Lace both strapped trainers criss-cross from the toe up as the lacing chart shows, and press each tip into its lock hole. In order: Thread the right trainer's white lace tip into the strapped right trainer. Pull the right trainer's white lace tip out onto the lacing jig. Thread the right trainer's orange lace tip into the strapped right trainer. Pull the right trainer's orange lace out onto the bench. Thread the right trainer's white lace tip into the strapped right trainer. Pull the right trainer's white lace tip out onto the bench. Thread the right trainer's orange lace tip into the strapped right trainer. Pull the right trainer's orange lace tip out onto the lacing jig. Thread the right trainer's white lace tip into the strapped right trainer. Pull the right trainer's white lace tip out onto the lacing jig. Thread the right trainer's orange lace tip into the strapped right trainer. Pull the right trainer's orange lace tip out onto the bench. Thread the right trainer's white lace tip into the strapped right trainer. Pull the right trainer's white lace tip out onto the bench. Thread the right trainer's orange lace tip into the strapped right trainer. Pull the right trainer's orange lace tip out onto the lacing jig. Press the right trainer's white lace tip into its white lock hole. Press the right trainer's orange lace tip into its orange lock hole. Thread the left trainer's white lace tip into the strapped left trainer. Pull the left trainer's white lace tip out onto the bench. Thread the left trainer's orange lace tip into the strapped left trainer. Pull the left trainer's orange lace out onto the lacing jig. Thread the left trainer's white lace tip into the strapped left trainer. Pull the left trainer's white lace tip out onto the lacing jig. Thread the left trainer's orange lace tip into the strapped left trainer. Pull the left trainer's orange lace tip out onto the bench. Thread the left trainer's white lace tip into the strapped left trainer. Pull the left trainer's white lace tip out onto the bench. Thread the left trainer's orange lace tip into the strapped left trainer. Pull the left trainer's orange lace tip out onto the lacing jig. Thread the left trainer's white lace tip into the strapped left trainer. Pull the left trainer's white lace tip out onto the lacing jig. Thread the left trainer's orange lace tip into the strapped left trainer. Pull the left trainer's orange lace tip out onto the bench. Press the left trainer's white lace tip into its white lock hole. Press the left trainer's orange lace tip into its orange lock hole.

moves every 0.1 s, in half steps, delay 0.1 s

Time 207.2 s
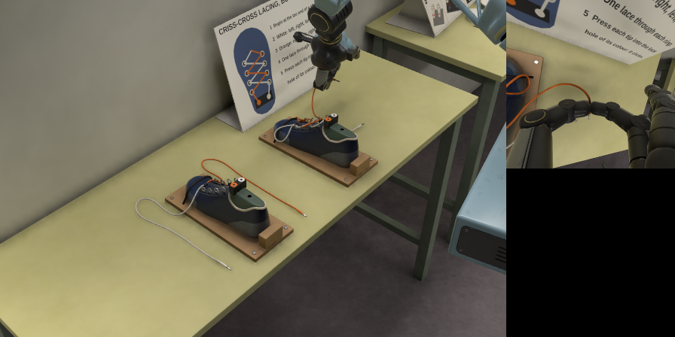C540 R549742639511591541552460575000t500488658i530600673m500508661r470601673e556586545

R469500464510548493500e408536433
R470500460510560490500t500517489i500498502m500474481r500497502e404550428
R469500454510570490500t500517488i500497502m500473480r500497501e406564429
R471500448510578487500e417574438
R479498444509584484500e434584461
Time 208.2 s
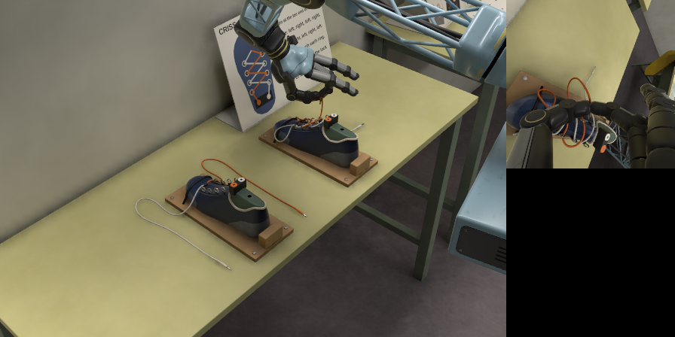C540 R542741613563578504576440473000t500489659i530595676m500508661r470596676e522614523

R511508476496520495500
hold
hold
hold
hold
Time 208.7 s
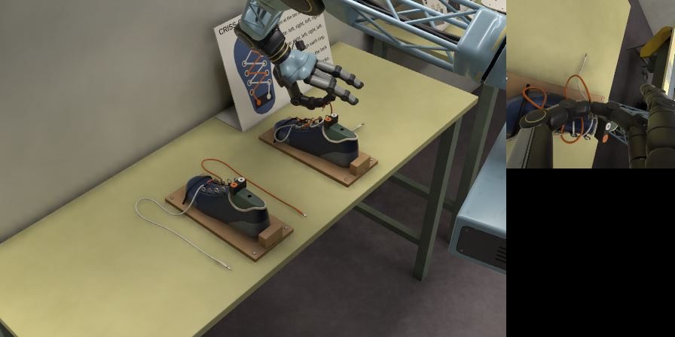C540 R543742609565576494570438464000t500489659i530595676m500508661r470595676e523618524

hold
R503500500
hold
hold
hold
R493500482
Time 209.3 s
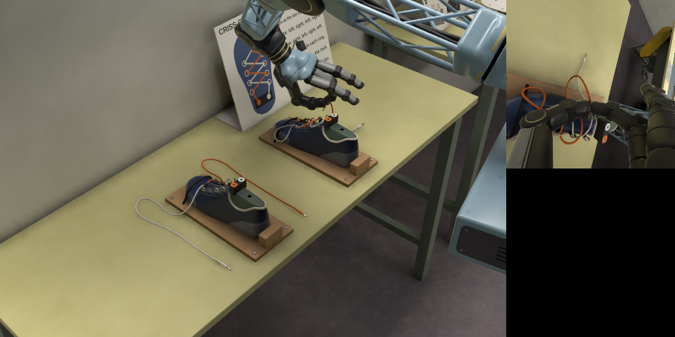C540 R544742609565576494570438464000t500489659i530595676m500508661r470595676e523618525

R486500465
R482502457
R486504462
R492510474500502500500
R494514485
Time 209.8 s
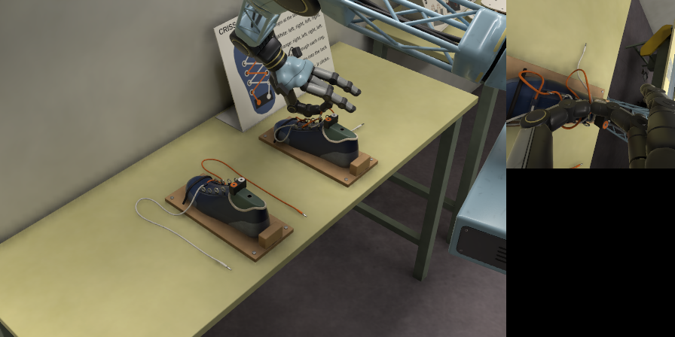C540 R541743600565576494570438464000t500489659i530595676m500508661r470595676e520616519

R498512493
hold
hold
hold
hold
hold
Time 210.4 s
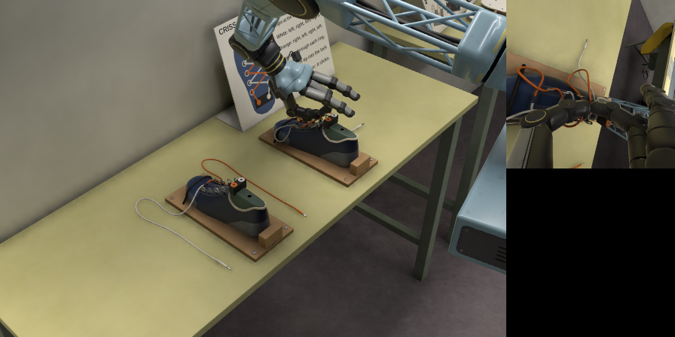C540 R540745599565576494569438464000t500489659i530595676m500508661r470595676e519617519

R498500493
R496500489
R494500485
R495502484
R496502485500506497500
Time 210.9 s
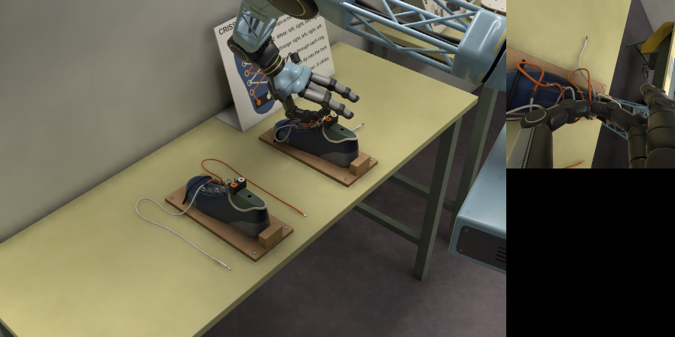C540 R539745597565576494570438464000t500489659i530595676m500508661r470595676e519616517

R496502489498514493500
R498502493497524488500
R500502497496530485500
R500502497495534484500
R502502497494532485500
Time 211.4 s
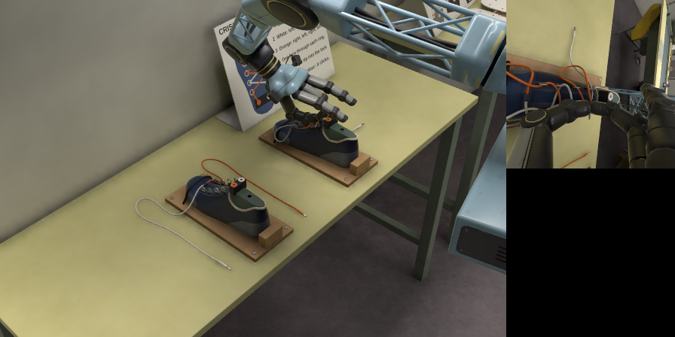C540 R539745594569570481556432453000t500489659i530595676m500508661r470595676e519623520

R501502498496522489500
hold
hold
hold
hold
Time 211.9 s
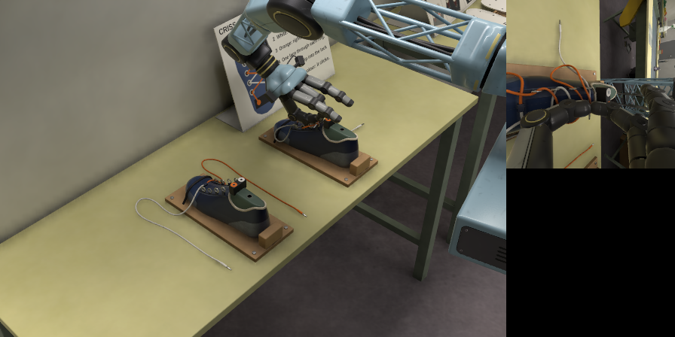C540 R539745594570565470546428448000t500489659i530595676m500508661r470595676e522631526

Rt500516488i500502499m500473480r500501499
Rt500508493i500513493m500485489r500512493
Rt500497498i500521487m500501496r500520489
Rt500493499i500519488m500508499r500522486
Rt500492500i500516489m500510499r500518487
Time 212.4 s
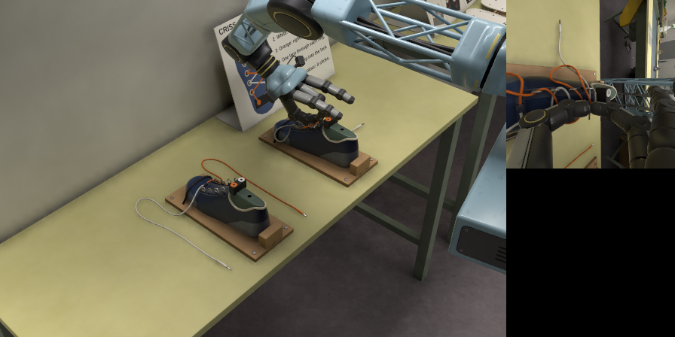C540 R539745594570565470546428448000t500488658i530609669m500509660r470610668e522631527

Rt500492501i500512491r500510491
Ri500508493m500503501r500510491
Rt500496500i500504496
hold
Rr500505496
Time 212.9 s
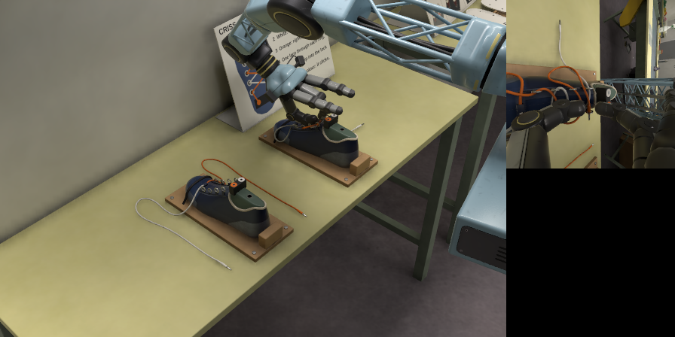C540 R539745594570565470546428448014t500480657i530624657m500517660r470622660e522631527

R498500499r500504496
R494496501t500499501r500503497
R489490504499496502500r500500499
R486484505499492504500t500500501
R488478503502480511500t500502501
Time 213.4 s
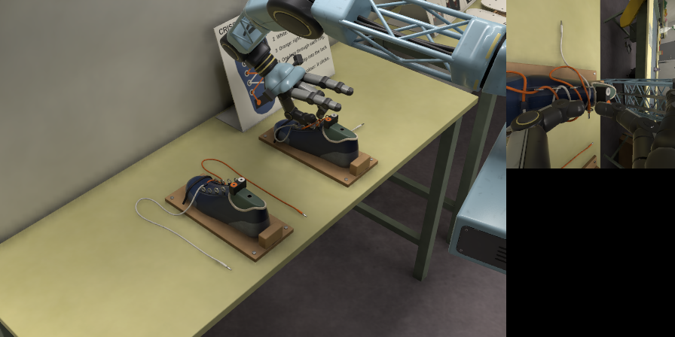C540 R537744595570566471547428449015t500479658i530624657m500517660r470624657e522631527

R493476500503460522500t500502500
R496476495503444532500t500502500r500500501e471388416
R499480492500432533500e477386410
R502484491497424530500r500500501
R502490491492418527500
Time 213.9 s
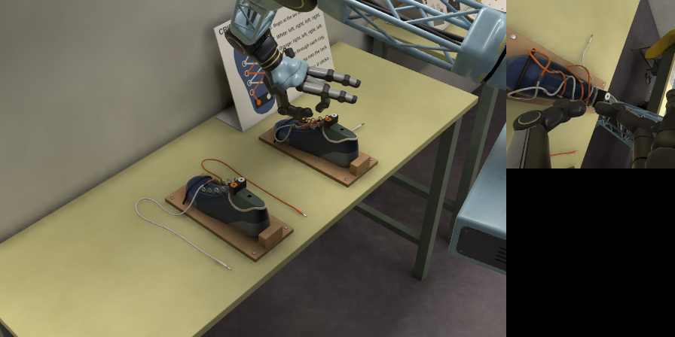C540 R536739594559581500578442478013t500481658i530625657m500517660r470625657e517610512

R503492492488414526500
R503494492485412524500r500501499
R505494494482412521500
R504494495478418516500
R502494497478426513500
